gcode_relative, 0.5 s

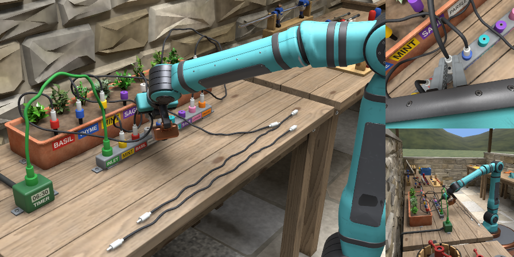R 684 115 905, 64 -32 -70, -44 -90 0, 10. Camera -297 969 1527, 61 -65 -46, -72 -69 1

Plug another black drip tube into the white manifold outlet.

G91 G1 X0.0 Y7.8 Z-16.0 A-0.3 B-0.4 C0.1 S0.0
